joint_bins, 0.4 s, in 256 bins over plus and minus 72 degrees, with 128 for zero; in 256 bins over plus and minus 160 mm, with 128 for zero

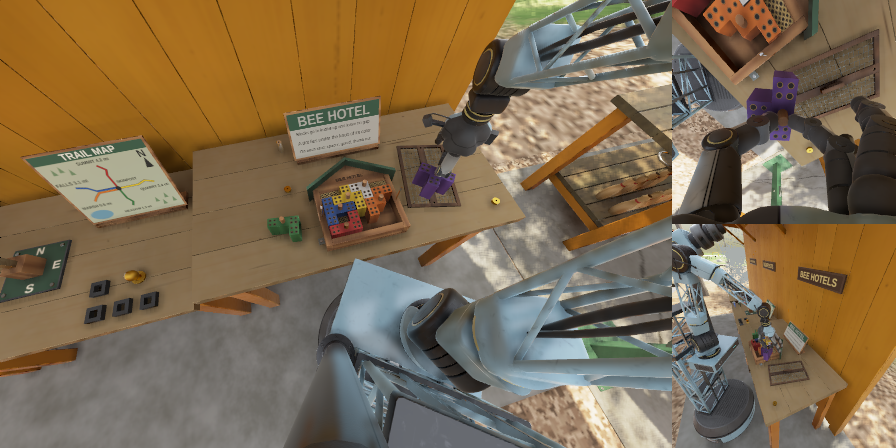R joints 27 1 38 128 -2 49 16, 501 79 237, 5 -1 -100, 100 -6 5, 9, tips 0 -18 174, 30 95 176, 0 14 175, -30 95 177. Torso joints 451. Base. Camera -3 224 760, 39 14 -91, 34 -94 0

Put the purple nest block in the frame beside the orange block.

124 122 131 130 131 132 161 0 128 128 128 128 128 128 128 128 128 128 128 128 128 128 128 128
